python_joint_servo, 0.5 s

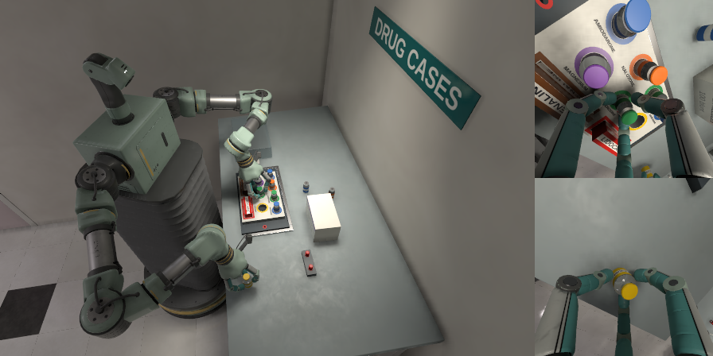R joints 73 58 -80 121 -146 96 -92, 489 -273 39, 32 3 -95, 56 -81 17, 35, tips 0 -26 146, 21 13 147, -22 13 146. L joints 80 30 -88 127 -153 113 82, 435 83 51, 29 -4 -96, 88 40 25, 27, tips 0 20 147, 18 -10 147, -21 -12 146. Torso joints 353. Base. Camera 689 -615 947, -20 64 -74, 97 25 -4
right.servo_j([1.268, 1.012, -1.394, 2.106, -2.542, 1.678, -1.605])
right.gripper.move(0.035)
right.move_thumb(0.000, -0.026, 0.146)
right.move_index(0.021, 0.013, 0.147)
right.move_middle(-0.022, 0.013, 0.146)
left.servo_j([1.392, 0.524, -1.535, 2.225, -2.678, 1.969, 1.435])
left.gripper.move(0.027)
left.move_thumb(0.000, 0.020, 0.147)
left.move_index(0.018, -0.010, 0.147)
left.move_middle(-0.021, -0.012, 0.146)
torso.move(0.353)
base.move(0.000, 0.000, 0.000)

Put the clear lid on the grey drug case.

right.servo_j([1.290, 1.012, -1.390, 2.114, -2.530, 1.700, -1.612])
right.gripper.move(0.015)
right.move_thumb(0.000, -0.020, 0.145)
right.move_index(0.013, 0.007, 0.144)
right.move_middle(-0.014, 0.009, 0.144)
left.servo_j([1.557, 0.563, -1.418, 2.278, -2.496, 2.073, 1.381])
left.gripper.move(0.044)
left.move_thumb(0.000, 0.030, 0.147)
left.move_index(0.026, -0.015, 0.147)
left.move_middle(-0.026, -0.015, 0.146)
